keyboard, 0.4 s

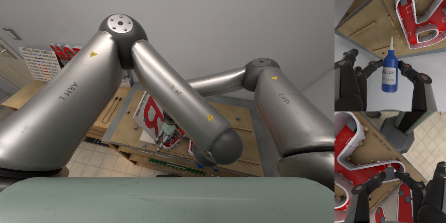R 19 630 245, 1 97 -25, -82 -14 -56, 18, tips 0 -19 145, 23 100 132, 0 17 146, -23 96 135. L 205 479 190, 43 78 45, -72 -1 70, 27, tips 0 24 144, 23 -78 145, 0 -21 146, -23 -78 145. Base. Head 0 55. Camera 728, 0 82 57, 100 0 0

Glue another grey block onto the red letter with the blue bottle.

R> d1 f26 s2 q1 x3 L> a1 x15
